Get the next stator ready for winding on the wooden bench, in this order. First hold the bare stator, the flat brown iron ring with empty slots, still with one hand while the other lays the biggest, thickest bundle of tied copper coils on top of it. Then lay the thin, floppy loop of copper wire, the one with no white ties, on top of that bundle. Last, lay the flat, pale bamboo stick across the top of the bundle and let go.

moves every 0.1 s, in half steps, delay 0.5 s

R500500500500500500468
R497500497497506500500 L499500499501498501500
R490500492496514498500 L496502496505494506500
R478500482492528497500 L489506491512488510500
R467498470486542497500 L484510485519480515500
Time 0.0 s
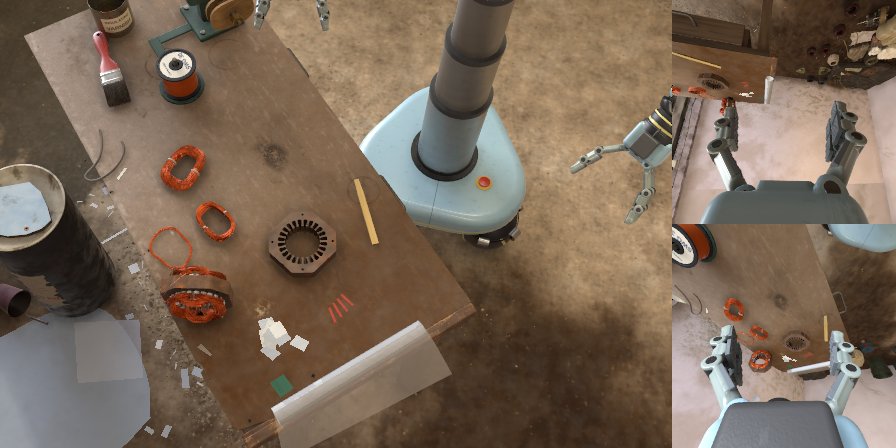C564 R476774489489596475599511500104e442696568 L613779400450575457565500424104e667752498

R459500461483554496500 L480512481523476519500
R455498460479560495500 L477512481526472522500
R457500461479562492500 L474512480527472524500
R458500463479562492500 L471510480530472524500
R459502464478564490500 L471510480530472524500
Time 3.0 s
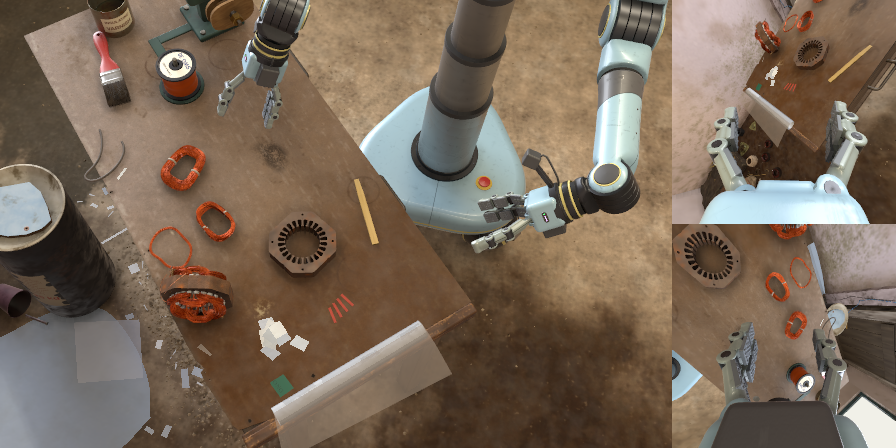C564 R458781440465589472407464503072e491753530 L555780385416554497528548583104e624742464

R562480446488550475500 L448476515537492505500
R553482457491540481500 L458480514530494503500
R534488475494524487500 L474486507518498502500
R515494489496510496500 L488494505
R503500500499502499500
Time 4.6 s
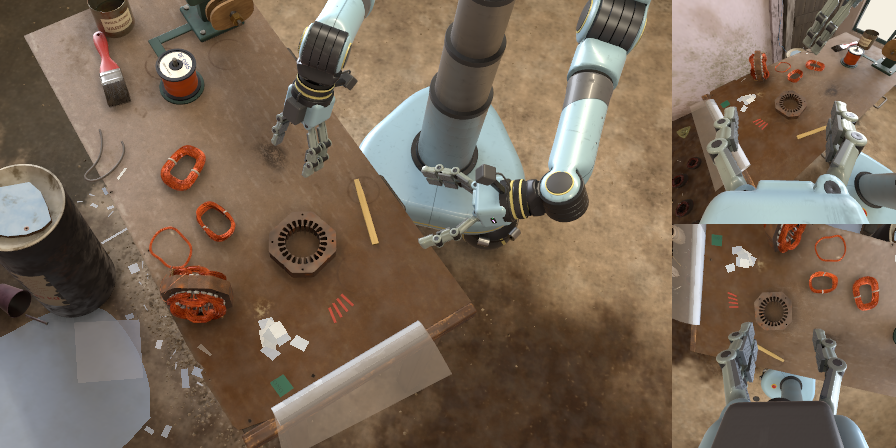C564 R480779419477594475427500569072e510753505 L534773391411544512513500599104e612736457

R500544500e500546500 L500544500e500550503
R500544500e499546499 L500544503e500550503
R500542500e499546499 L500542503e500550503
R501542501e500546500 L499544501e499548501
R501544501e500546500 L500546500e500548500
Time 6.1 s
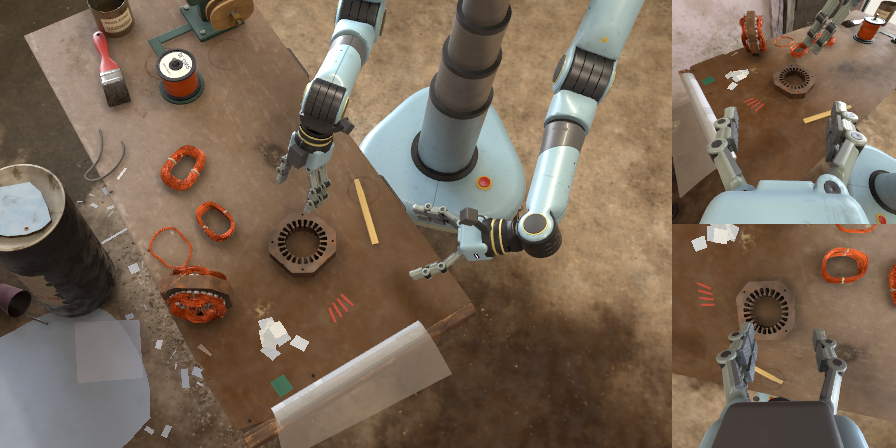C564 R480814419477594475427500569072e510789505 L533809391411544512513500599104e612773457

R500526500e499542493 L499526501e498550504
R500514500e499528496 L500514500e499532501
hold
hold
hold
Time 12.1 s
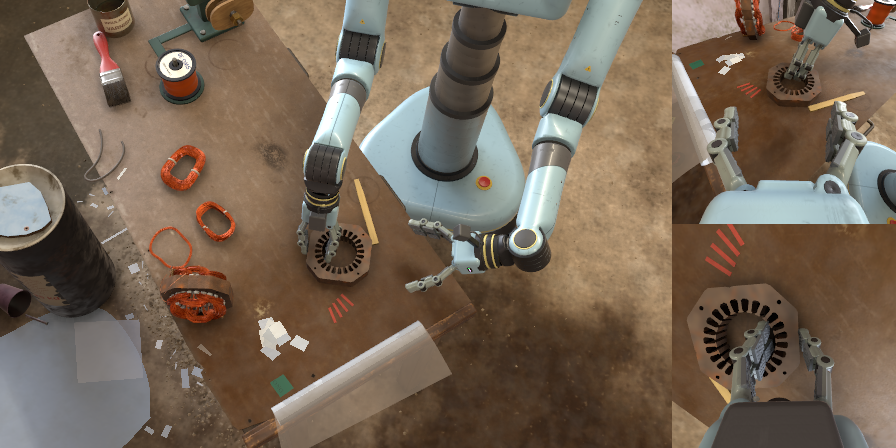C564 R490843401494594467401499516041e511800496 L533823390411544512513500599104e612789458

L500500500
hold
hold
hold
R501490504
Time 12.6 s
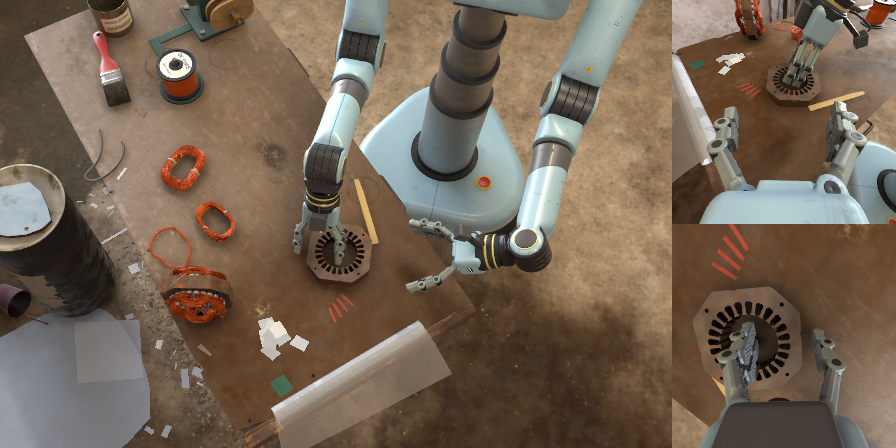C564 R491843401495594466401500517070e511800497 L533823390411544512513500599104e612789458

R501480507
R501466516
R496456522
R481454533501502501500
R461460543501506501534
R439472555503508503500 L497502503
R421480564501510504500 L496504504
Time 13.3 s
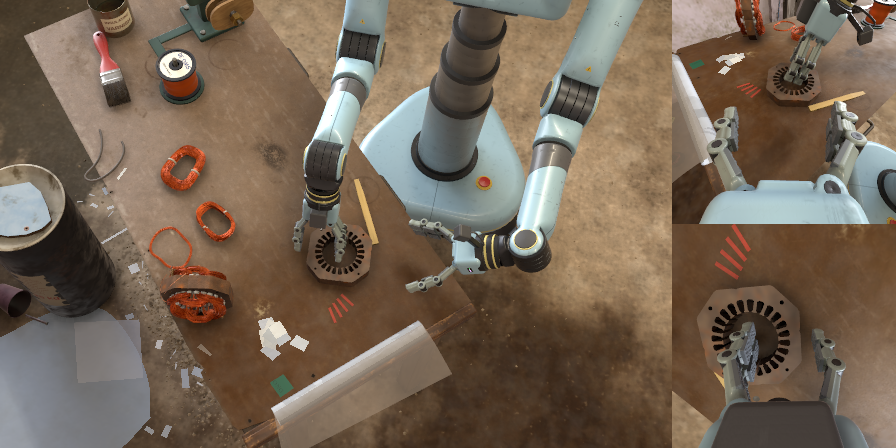C564 R491840402495594466401500516070e511801497 L533823390411544512513500599104e612789458

R413486568503510506500 L490508507500500503500
R410490571503512506500 L488512508
R412494570504512507500 L485516511500500503500
R410496571504512507500 L485516511500500503500
R410496568504512504500 L484516512501500504500
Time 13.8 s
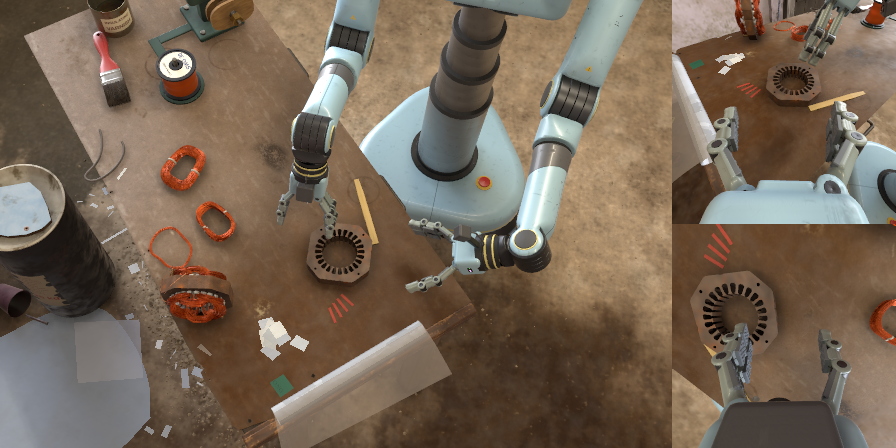C564 R480831414491594467402498521096e502803505 L533823391411544512513500599104e611789458

R410498568503510503500 L485516511
R412502570504510502500 L485516511500500503500
R412506570503510500500 L485516511500500503500
R413508568502510496500 L485516511
R413510568500510494500 L487516512500500503500
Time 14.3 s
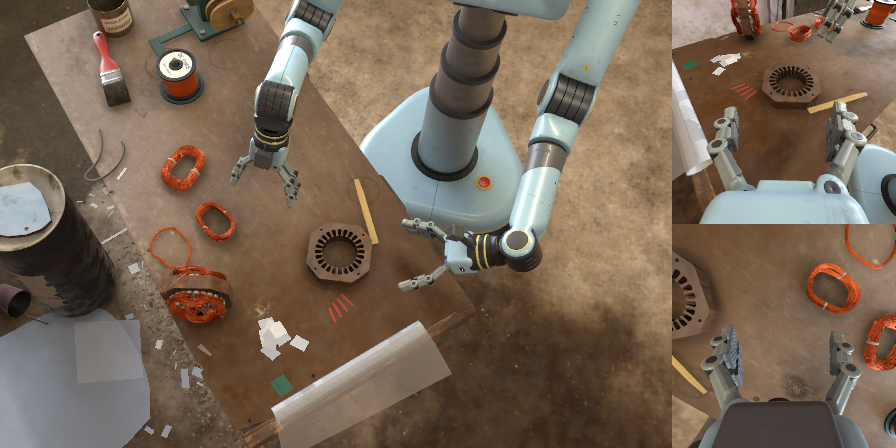C564 R457829431483594470405492531104e480800522 L529827393410541512513500599104e610789459

R415510567499510493500 L487516512
R419510563498508491500 L487516512500498503500
R434508552498506491500 L490512509
R450506537498504491500 L493510507
R472502520 L497504503
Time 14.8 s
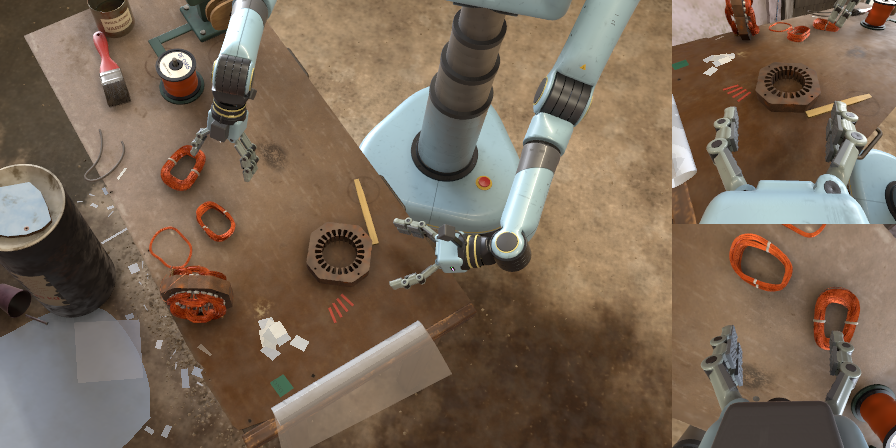C564 R435830448482595473408493539104e457784541 L526831396409539513514500599104e608789459

hold
hold
hold
hold
R497506494 L494504503500500503500
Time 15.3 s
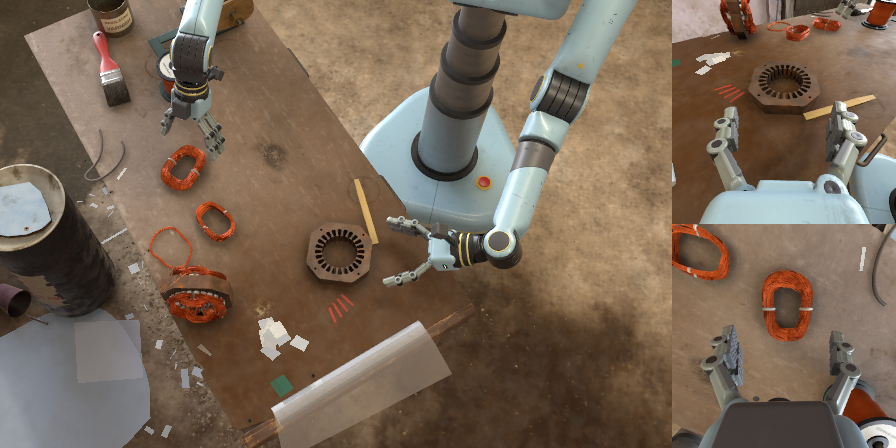C564 R419832459487595472410500544104e446767552 L523834398408538512513500599104e607789460

R494512487500502500500 L487508504501498504500
R487524474 L476512506502496509500
R485530465 L469512504501496510500
R485536465499502501500 L467512506501496507500
R486536472 L470510503501498504500
R491532484 L477508502
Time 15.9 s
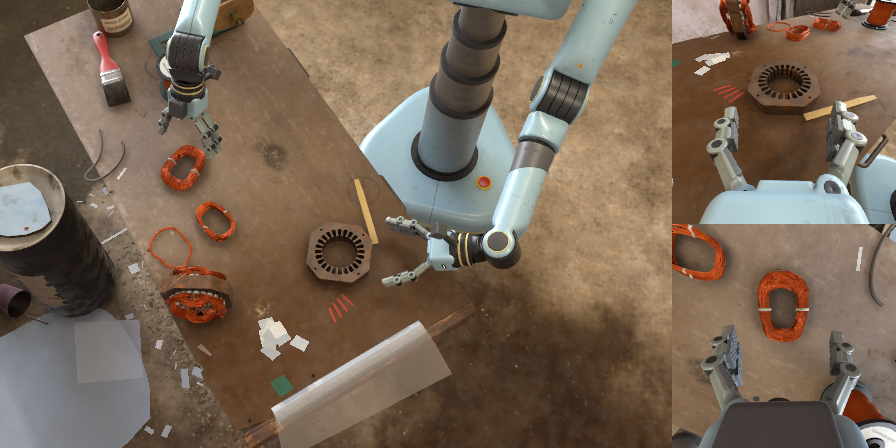C564 R419834459487595472410500544104e447769550 L522835398408536512513500599104e607789460

R496522490 L484506501
R500512497
R500502500
hold
L500498500500498500475
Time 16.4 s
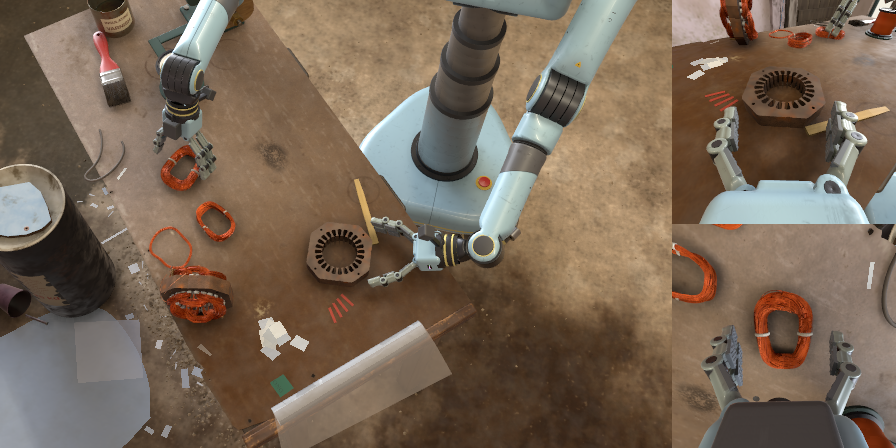C564 R415842452486595472411500545104e454781540 L514838399405531510510500599104e603783455

hold
hold
hold
L500500500
hold
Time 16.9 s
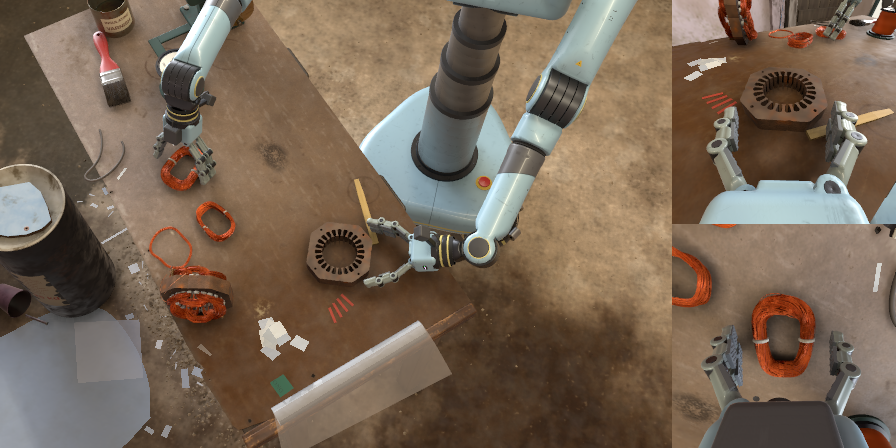C564 R416844451486595472411500545104e455782539 L513838399405531510510500599102e602782454

hold
hold
R500500500500500500460
R500500500500500500460
R500500500500500500460
R500498500500500500464
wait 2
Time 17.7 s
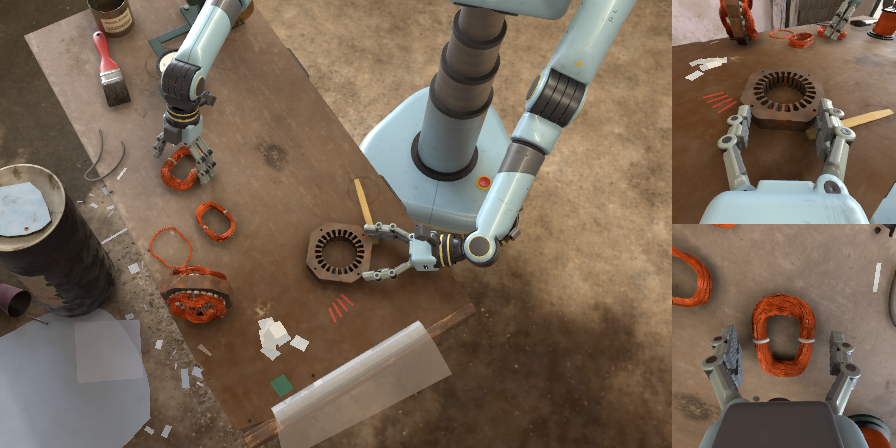C564 R416844451486595472411500545104e455782539 L514838400405531509510500600081e603782455

hold
hold
R500498500
R500492500
R501478499
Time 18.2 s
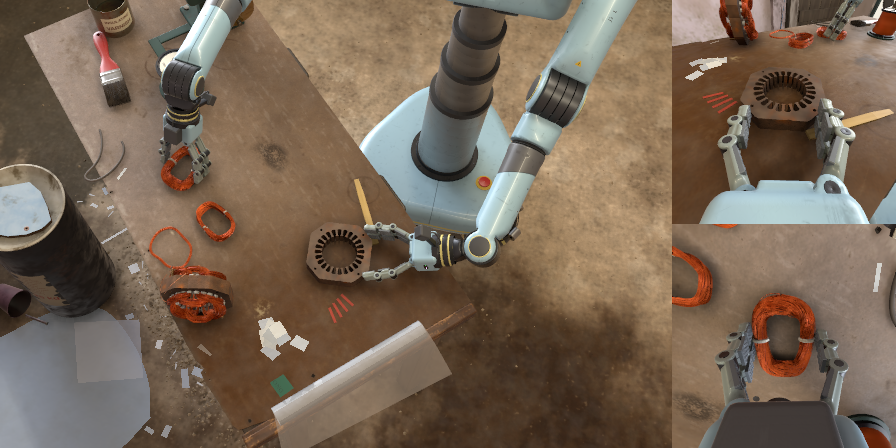C564 R416844451486595472411500545076e455782539 L514838400405531509510500600081e603782455

R503464497
R515456492501498501500
R535454482503496503500
R560458467503494506500
R581468453502492509500
R595480444502490509500
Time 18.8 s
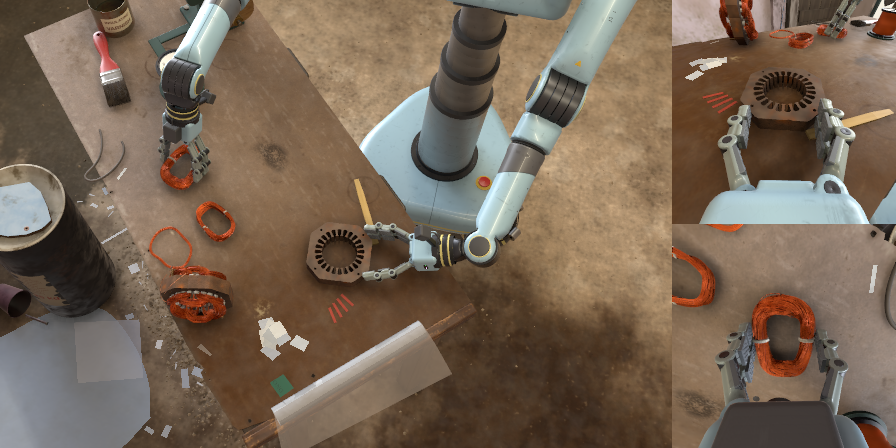C564 R416840451486595472411500545076e454780540 L514838400405531509510500600080e603783455

R600482441501490507500
R602484440500488506500
R602486440497488503500
R603490438497488500500
R603492438497486497500
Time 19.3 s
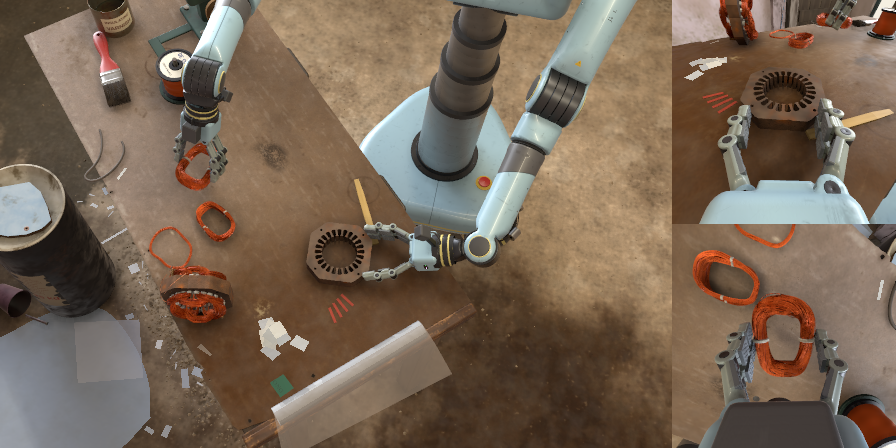C564 R431831442482595473409494540076e460787534 L514838400405531509510500600080e603782455

R605494440499486496500
R603496441499486493500
R603498438499486493500
R603500438499486493500
R602504440499488493500
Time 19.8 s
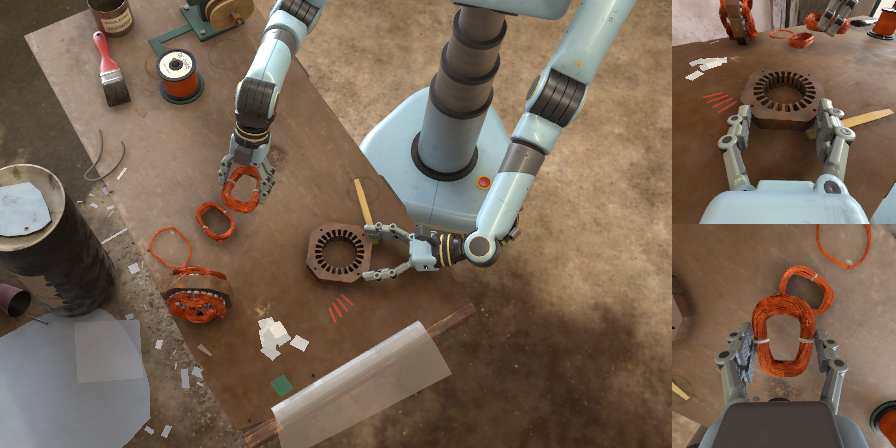C564 R457829427483594470405492530076e482799517 L514838399405531509510500600080e603783455

R599504442500488494500
R587504447502490496500
R571502459500490497500
R547500474500494497500
R522500488
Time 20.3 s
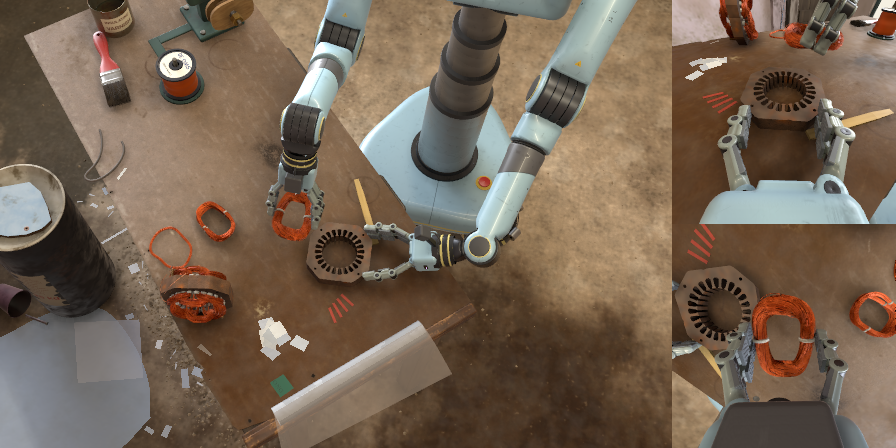C564 R483829411492595469402498519076e505802501 L514838399405531509510500600080e603783455

hold
hold
hold
R499498501
hold
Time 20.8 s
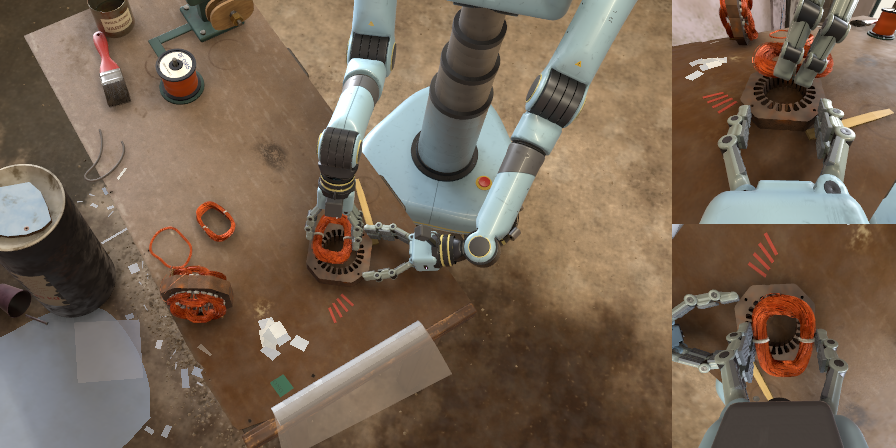C564 R499830402496595469401500512076e517799493 L514838399405531509510500600080e603782455

R499498501
R499498501
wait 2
R500504500
R503510500
R507520499
R510524499
R509526498
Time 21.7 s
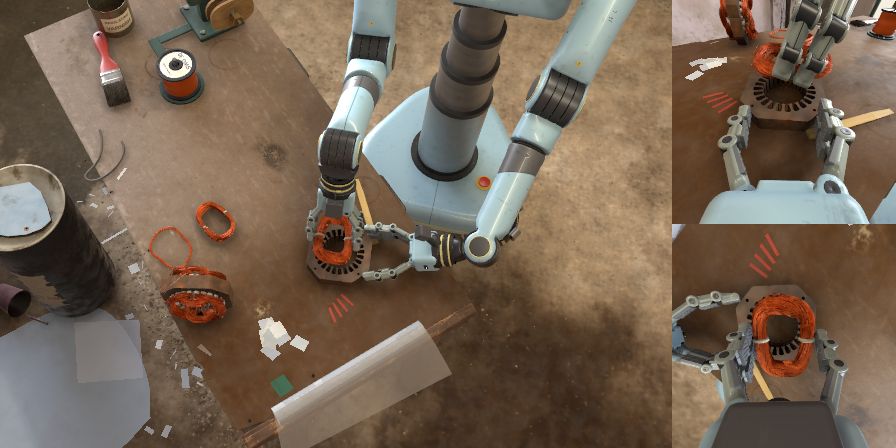C564 R498830402496595469401500513076e517799493 L514838399405531509510500600080e603782455

R506522500
R503516500
R501510501
R500506500
R499502501500500500516
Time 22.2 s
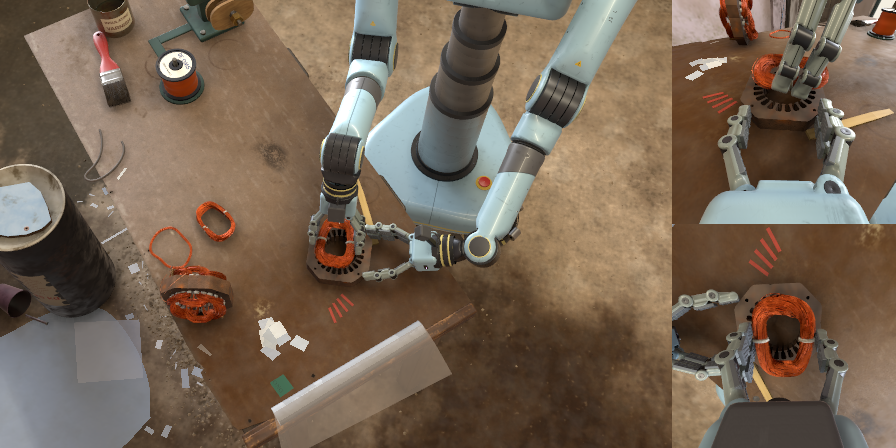C564 R500835402496595470401500513076e518799494 L514838399405531509510500600080e603783455

hold
hold
R500500500
hold
hold
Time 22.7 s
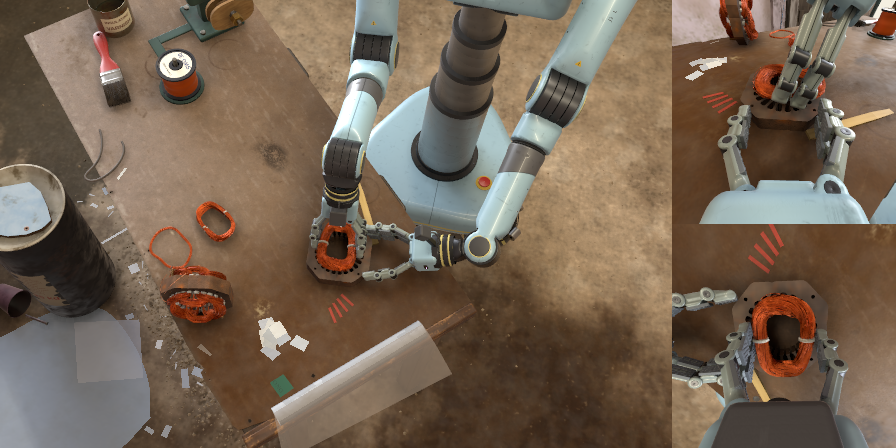C564 R500837402497595469401500512078e518800495 L514838399405531509510500600080e603782455

hold
hold
hold
R501500499
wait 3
R501490504 L497500500500500500523
R501478507 L500500500
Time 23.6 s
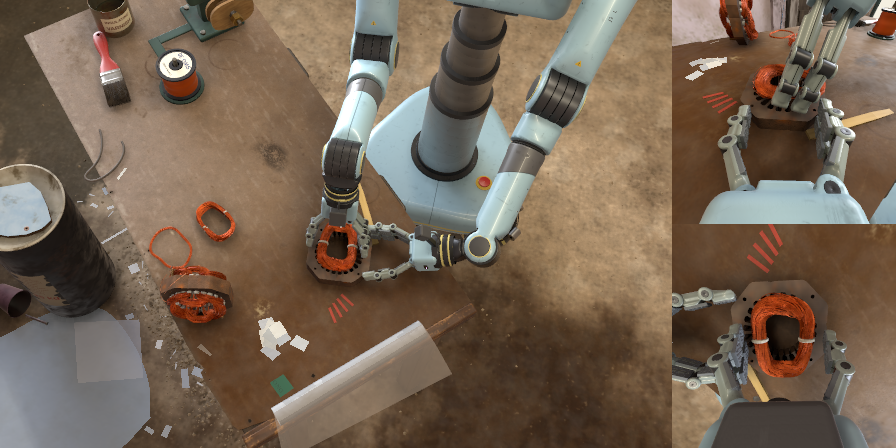C564 R500838402496595469401500512092e518800495 L514838399405531509510500600080e603782455

R504466507501494501500 L506496500
R510462505503486503500 L516494499
R519466491504470504500 L533488497
R525476474506454503512 L547482495499500499500
R532486460507440505500 L563474492500500492500
R536494454504432504500 L570466485503498486500
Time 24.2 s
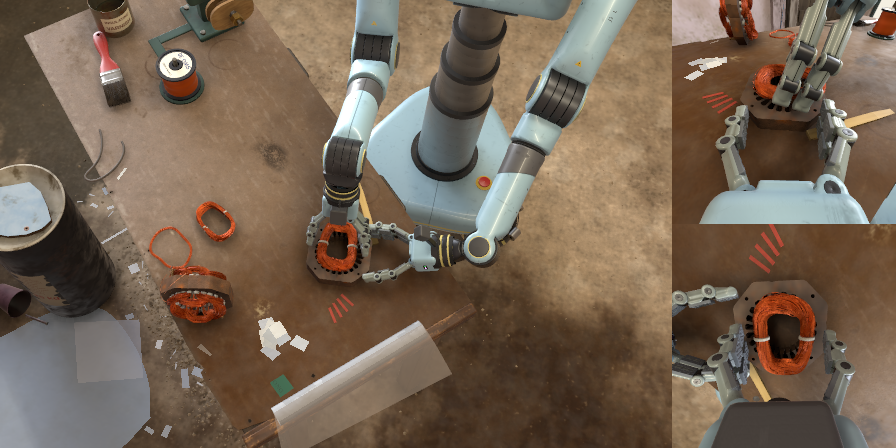C564 R500835402496595469401500512092e519800495 L513838399405531510510500600097e603783455

R536502454501432501500 L577460481505492479500
R530512459499440499500 L580456478505488473500
R521526470497456497500 L579456480506484471500
R514542482497472497500 L579456480506480471500
R506552492499486499500 L577458484504476472500
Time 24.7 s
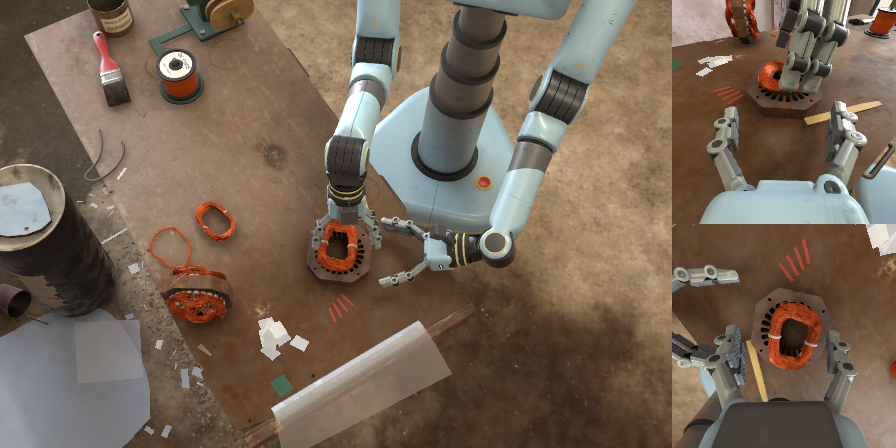C564 R506829397504596474403497476104e519794486 L524834398407535509509499600104e609792463

R500552497 L576458488505474473500
R500542500 L573460493505472476500
R500528500 L573458493504470478500
R500514500 L572458496501468480500
R499504501 L569456499501466483500
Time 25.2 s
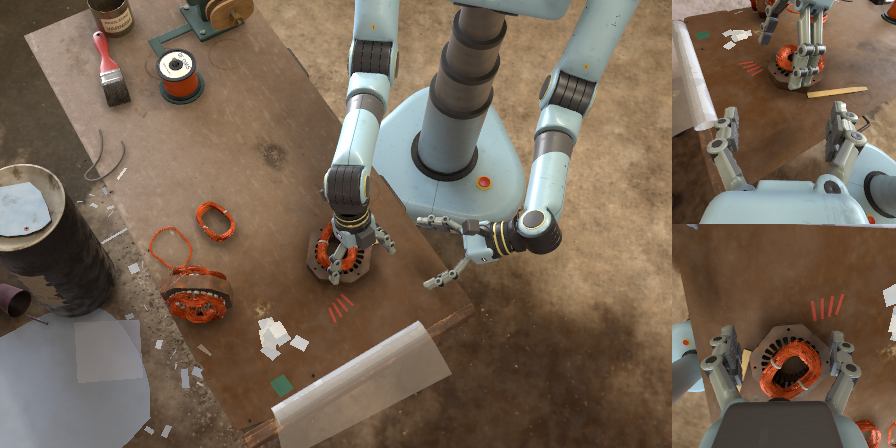C564 R512835389515596478420498439104e516789479 L545824392417555498494494600104e616798469

L568458503502466485500
L566456505502464487500
L566456507501464489500
L562458509500466492500
L549464509499472493500
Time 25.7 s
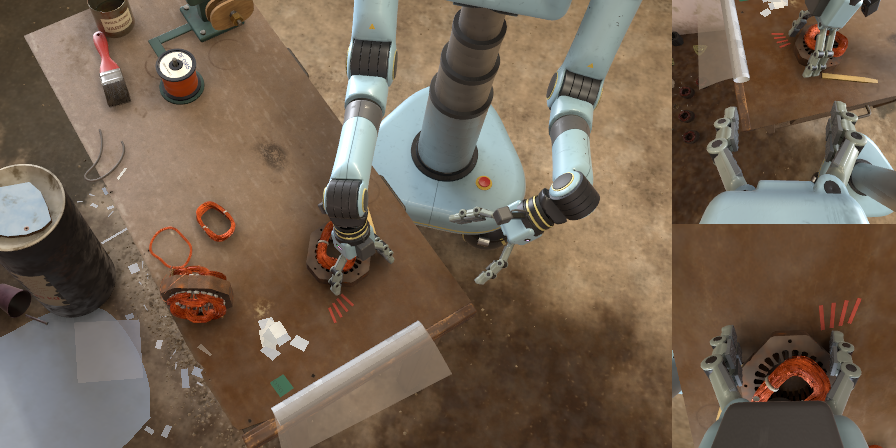C564 R512843389516596478421498439104e516789480 L563813390432570479467495594104e621802474

L536474507499478496500
L521486505
L508494500
hold
L500498500500498500500
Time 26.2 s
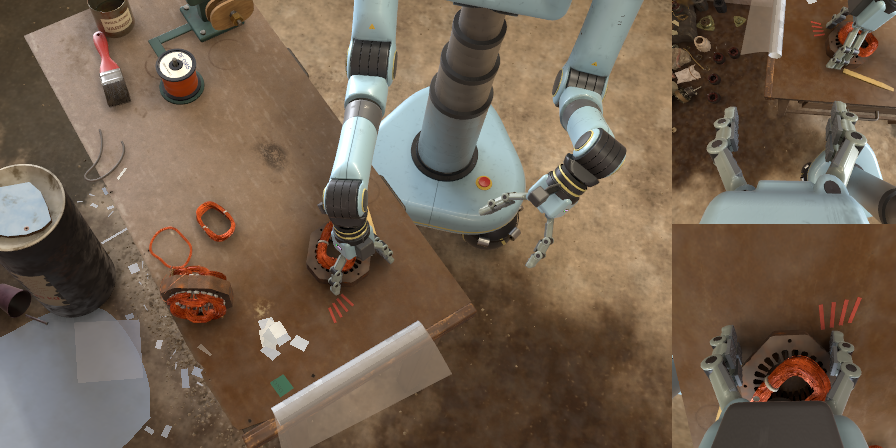C564 R512843389515596477421498439104e516789480 L580802392447576462440499580104e625804477

hold
L499500501500500500500
R499500501500500500492
R498500504 L500500500
R492500510500502500500
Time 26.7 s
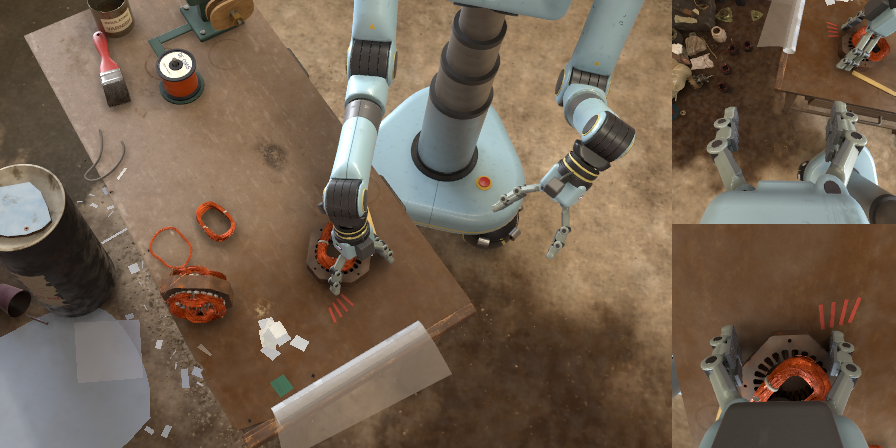C564 R512843389515596477421498439104e516789480 L584800392452576457434500575104e626804478

R485498516500508500500
R472500526500516500500
R459502535500526500500
R450504543503532500500
R442506550503536500500
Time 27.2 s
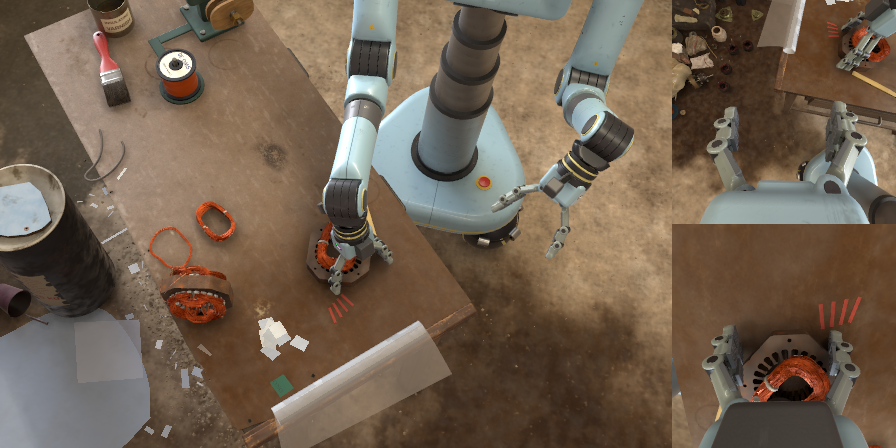C564 R512843389516596477421498439097e516790481 L584800392452576457434500575104e626804478

R438506554503538500500
R438508557503538500500
R441508554501538499500
R442508553503536500497
R447508551501532501500
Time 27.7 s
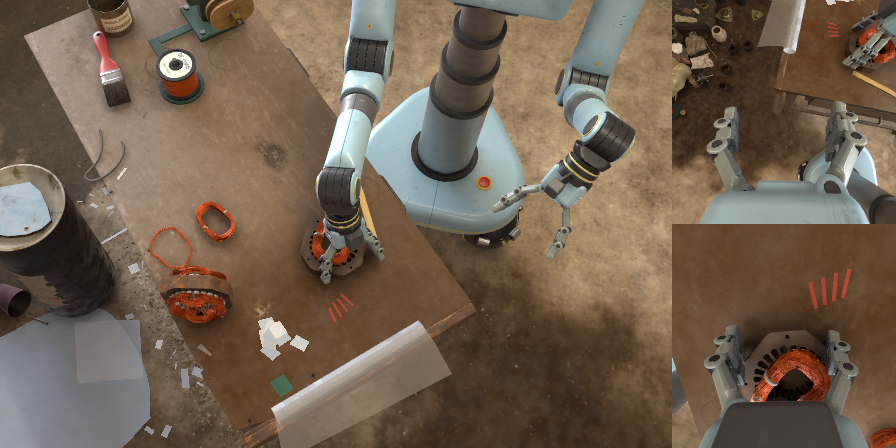C564 R505842394512596474411498454098e513795488 L584800392452576457434500575104e625804478

R453510546504526502500
R467510535503518500500 L499498501
hold
R490508512501502501506
R494506505
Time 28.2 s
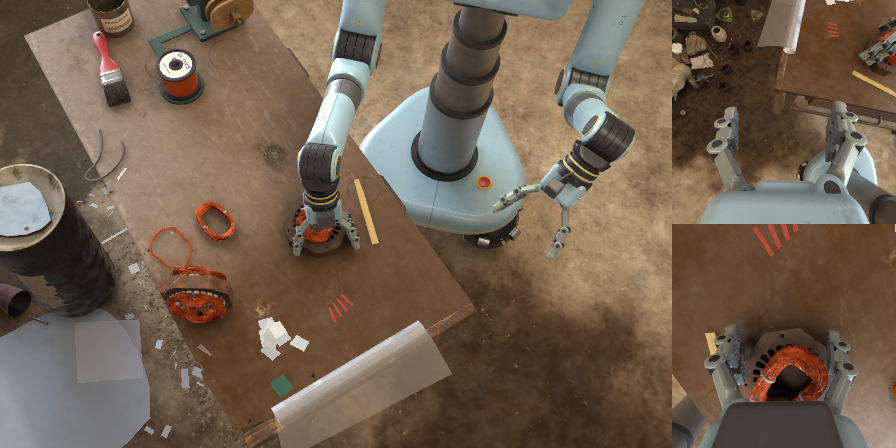C564 R492842405503596471401499484098e507801499 L584800392452576457434500575104e626804478

R496502498
R499494493
R499492490 L500500500
R502494493 L500500500
hold
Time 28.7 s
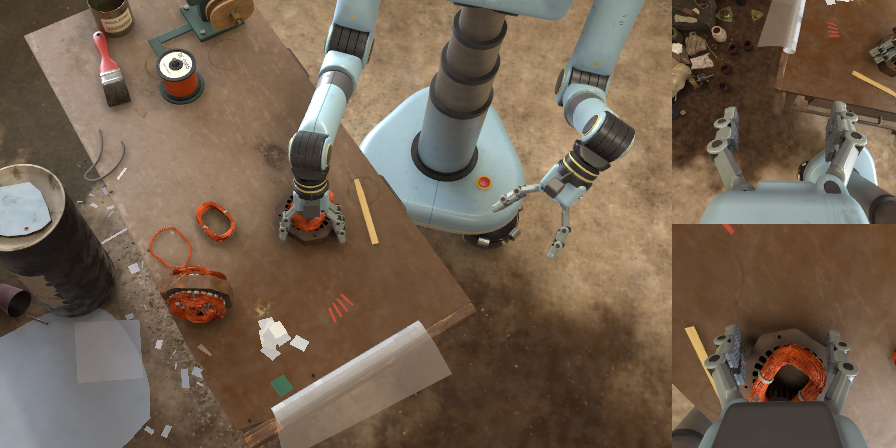C564 R486843410500596472400499496103e505802502 L584800392452576457434500575104e625804478

hold
L499498501
R499498501
R499488501
R499472501
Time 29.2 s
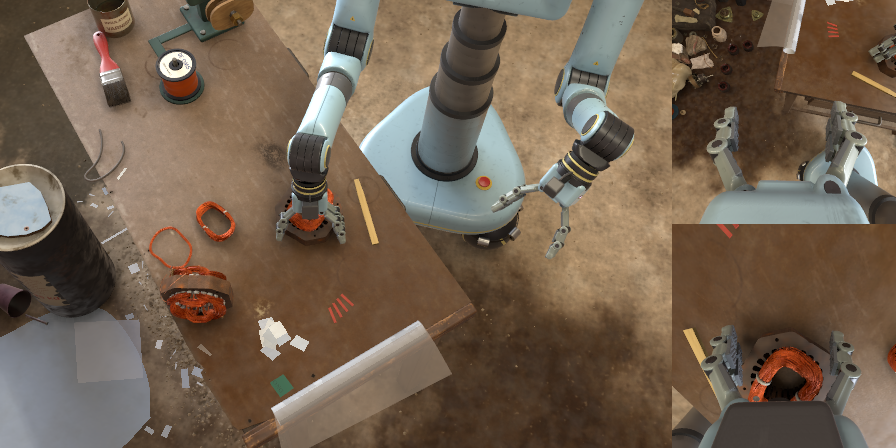C564 R486842408500596472400498495104e505801500 L584800392452576457434500575104e626804478

R496448501500498503500
R486434502501496504500 L501500501
R462432502498490510500
R436442504498484515460
R412456507499476523460
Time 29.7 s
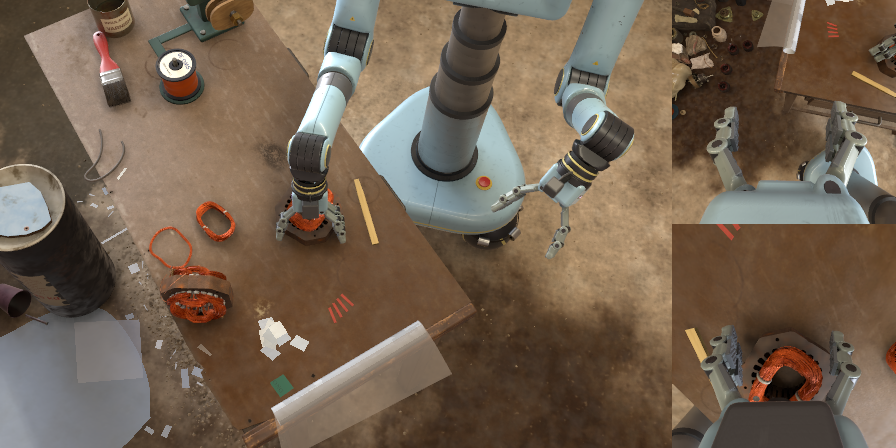C564 R486839409500596472400498495104e505801500 L583800392452576457434500575104e625804478

R398464509500472524460
R392470509500472524460
R389472509502472523460
R391472508505472520460
R392470506509472516471
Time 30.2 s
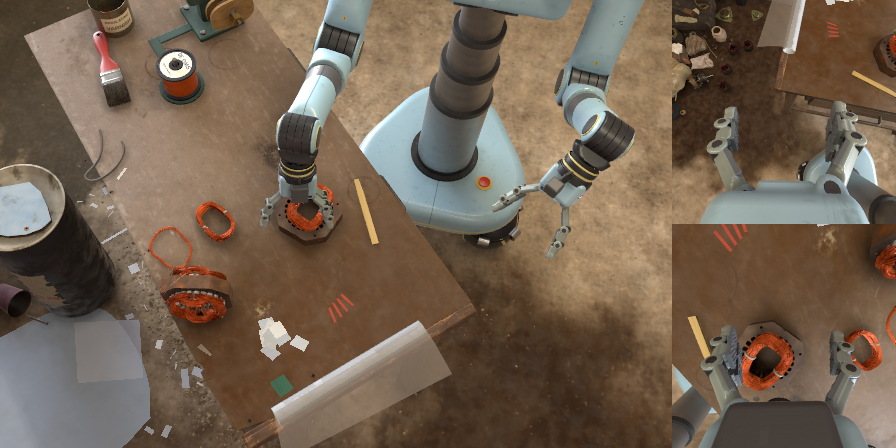C564 R475825409493595471402488484098e496798498 L584800392452576457434500575104e625804478

R392468506511472512500
R392470506512470510500
R393470508514470509500
R401472507515472508500
R419476506513478505500
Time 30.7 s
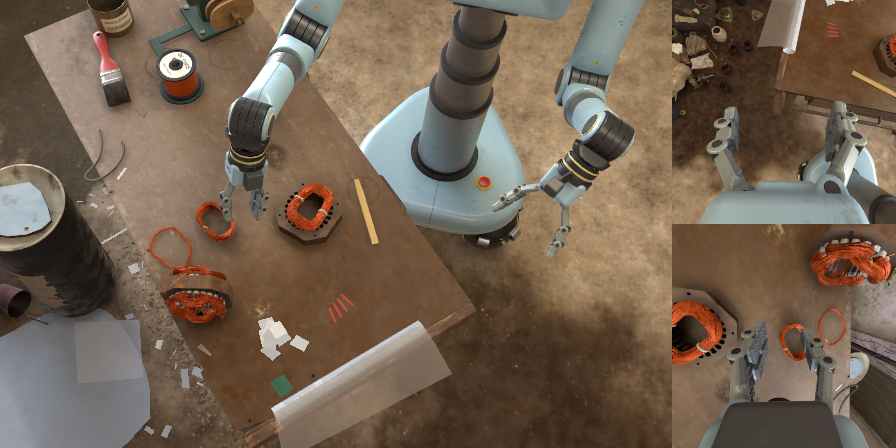C564 R447818411484594471413473460030e478790499 L584800392452576457434500575104e625804478

R439482504511484503500
R467490503
hold
hold
hold
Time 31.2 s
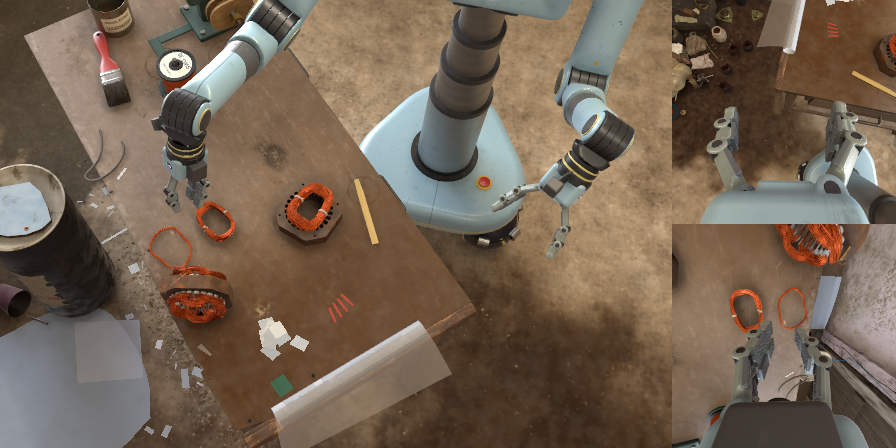C564 R422811413485597479427475437030e466776493 L584800392452576457434500575104e625804478

R500498500
R500500500
R500508500e499508499 L500508500e499510499
R500526500e499526499 L500524500e499526499
R501544501e497544500 L500544500e500542500
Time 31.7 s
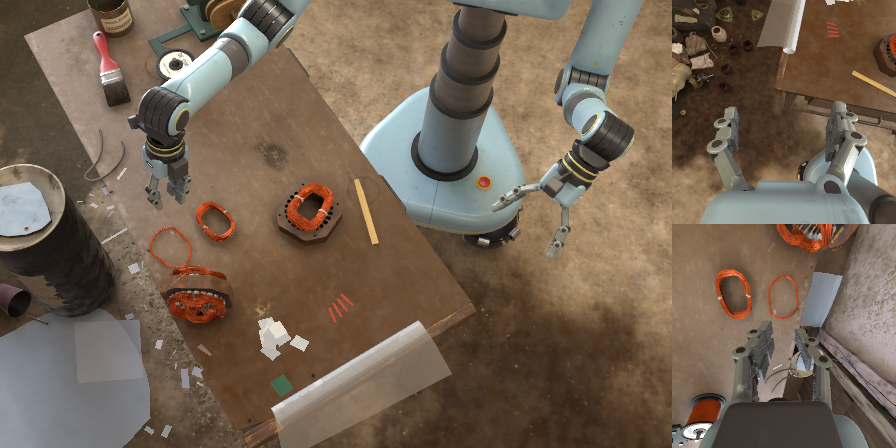C564 R418810413485597481429476433030e464773491 L584800392452576457434500575104e625804478

R500554500e499552501 L500556500e500550503
R501556501e497554500 L501556501e500550503
R501552501e497552500 L501550501500500500500e499548501
R501544501500498500500e496548498 L500542500e497546497
R500540500e496546498 L500542500e497546497
R500538500500500500500e496546498 L500540500e497546497
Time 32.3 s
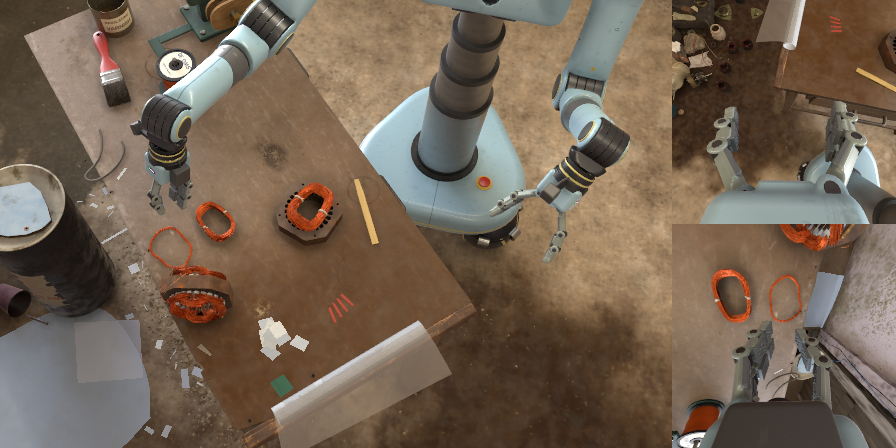C564 R418818413485597481429476433030e464780491 L584808392452577457434500575103e625811478

R500536500e494546500 L500536500e497546494
R500526500e493544498 L500526500e495544488
R500510500
L501500501
hold
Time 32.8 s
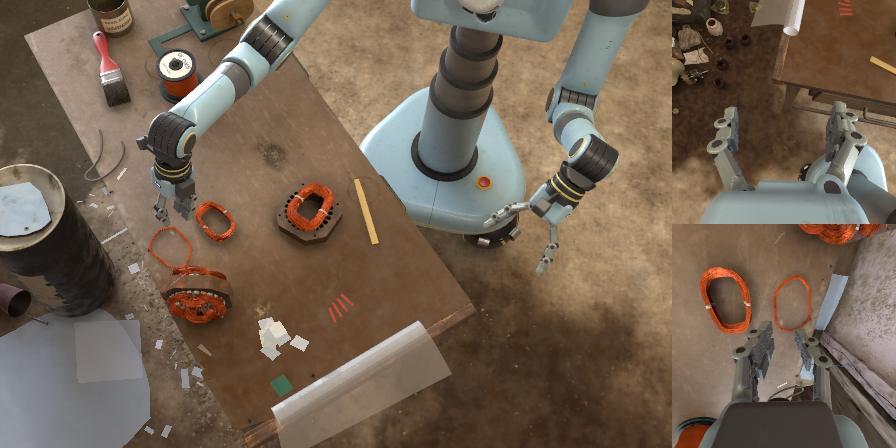C564 R418830413485597481430476433030e463793491 L584820392452577458434500575104e625823479

hold
hold
hold
R501506499503500497496
R503512497507500493500 L500500500
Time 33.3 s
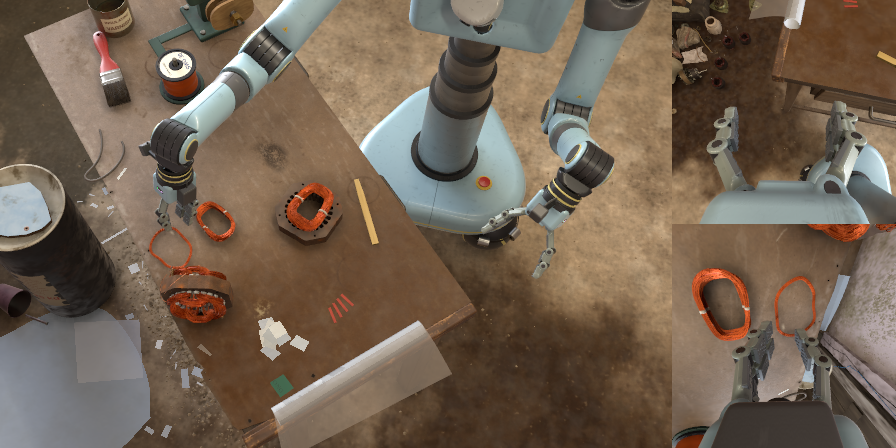C564 R418833413485597481430476433030e462798491 L584823392452576457434500575104e625829477

R505524493515500487500
R506532492521500484500
R509536489521500484500
R509534492518500487500
R504530496513500491500
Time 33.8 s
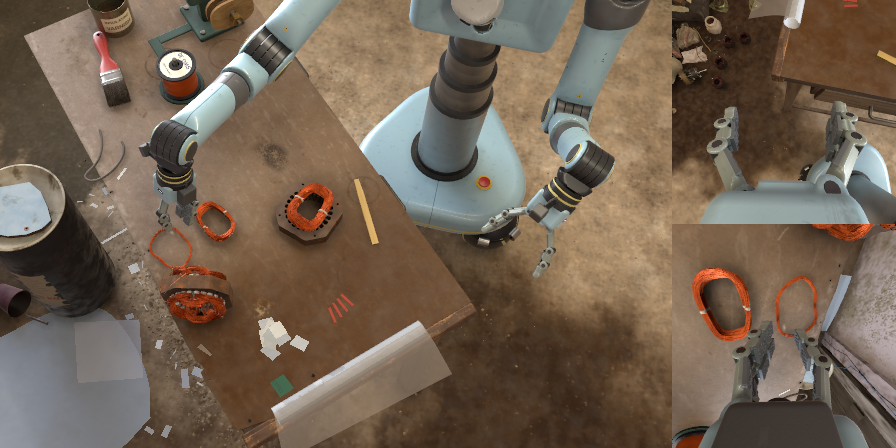C564 R418834413487598483429479433026e463797489 L584823392452577457434500575104e625829477

R501526499
R501520499501500499500
R501516501
hold
hold
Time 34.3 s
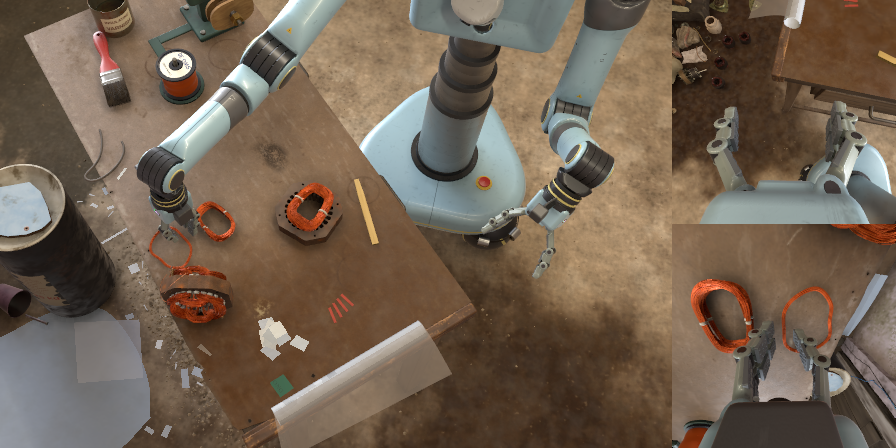C564 R420843411500600499428499431026e465786476 L584823392452577457434500575104e625829477

hold
hold
hold
R500506500500500500490
R500506500500500500490
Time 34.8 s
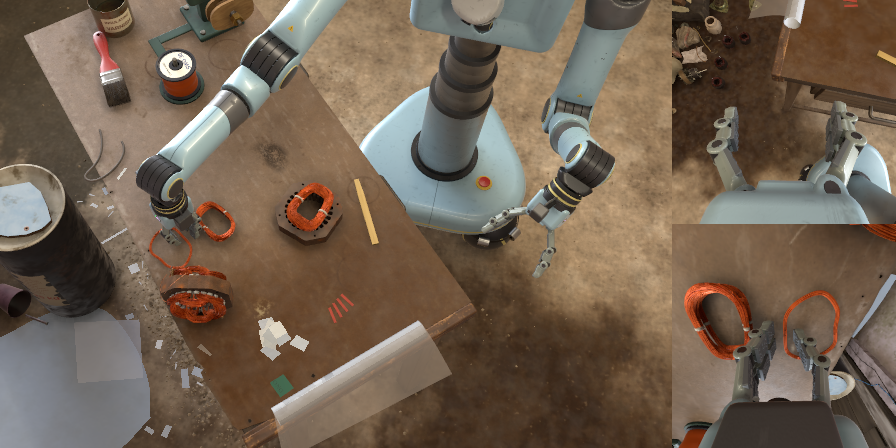C564 R420845411500600500428500431026e466784475 L584823392452577457434500575103e625829477

R500506500497500500490
R497506500497500500481
hold
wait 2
R499502499
R499496499
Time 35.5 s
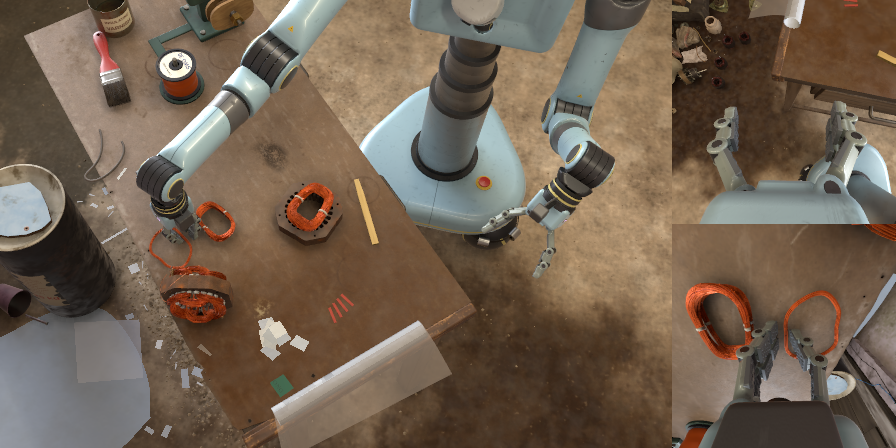C564 R420845411500600501428501431010e466784475 L584823392452577457434500575104e625829477

R499486499
R499478501497500503500
R499476501494500505500
R500482503490500507500
R501488501488500508500
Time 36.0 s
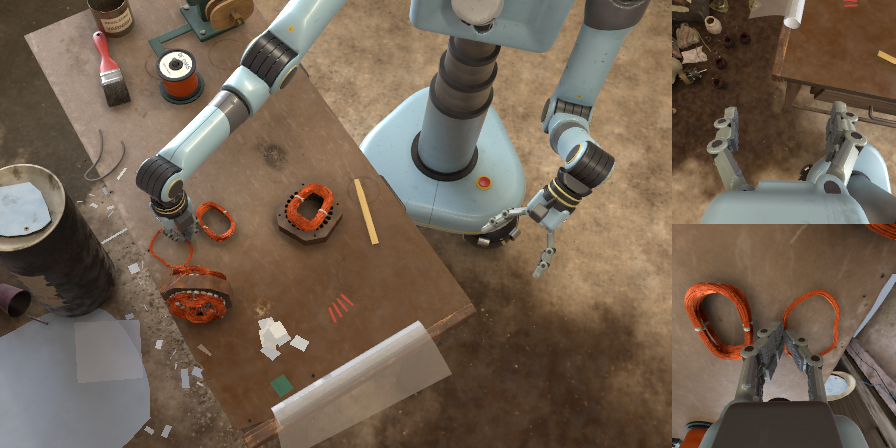C564 R420845411500600501428501431000e466784475 L584823392452577457434500575103e625829477

R504494502490500507500
R503498500494500505500
hold
hold
hold
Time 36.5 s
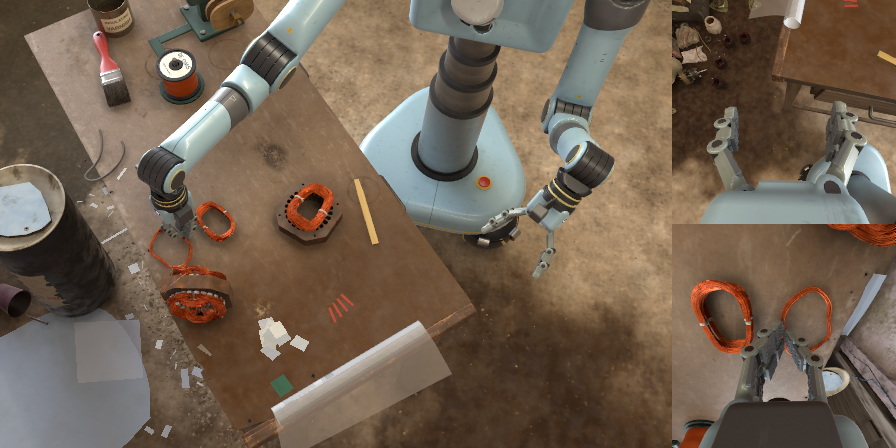C564 R420840411496600495428493431000e465790480 L584823392452577458434500575104e625829477

hold
R500490500 L500492500
R500478500e501480501 L500480500e499482501
R500464500e501462501 L500464500e500466503
R500452500e504448502 L501452501e501454504
R501446501e501448501 L501446501500500500500e500452500
R500446500500500500500e501448501 L500448500e499452499
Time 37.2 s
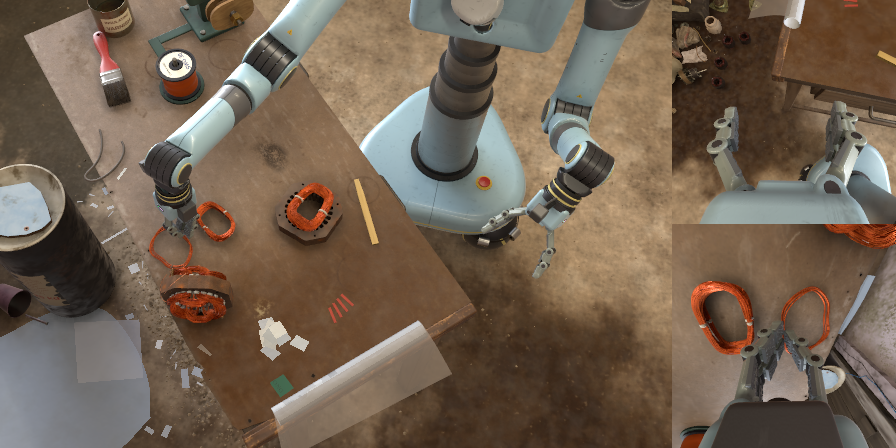C564 R420840411493599492428490431000e465793482 L584823392452577458434500575104e625828477

R501452501e501450501 L500452500e499454501
R501456501e503450500 L501456501500500500500e501454504
R500456500e503448500 L501454501e501454504
R500458500e503448500 L501458501e501454504
R500456500e503450500 L500458500e501454504
